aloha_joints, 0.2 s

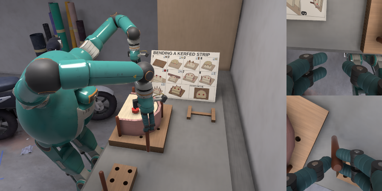R joints 139 62 -116 96 122 -74 108, 503 -180 206, 0 -1 -100, 51 -86 1, 5, tips 0 -11 144, 12 11 146, -12 12 146. L joints 140 103 -109 137 111 -85 148, 322 293 199, 0 0 -100, 1 -100 0, 21, tips 0 20 146, 12 -18 147, -12 -18 147. Torso joints 442. Base. Camera 675 -774 739, -24 81 -53, 97 25 -6
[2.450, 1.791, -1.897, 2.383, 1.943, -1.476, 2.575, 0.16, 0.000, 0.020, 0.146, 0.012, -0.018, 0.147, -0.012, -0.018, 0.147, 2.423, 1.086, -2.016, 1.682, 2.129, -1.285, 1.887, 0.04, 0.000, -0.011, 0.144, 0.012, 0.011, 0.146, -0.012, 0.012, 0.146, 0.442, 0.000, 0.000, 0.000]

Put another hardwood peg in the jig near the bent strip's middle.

[2.448, 1.790, -1.899, 2.382, 1.942, -1.473, 2.573, 0.17, 0.000, 0.020, 0.146, 0.012, -0.018, 0.147, -0.012, -0.018, 0.147, 2.408, 0.944, -1.982, 1.602, 2.164, -1.269, 1.946, 0.00, 0.000, -0.004, 0.141, 0.012, 0.005, 0.144, -0.012, 0.006, 0.144, 0.442, 0.000, 0.000, 0.000]
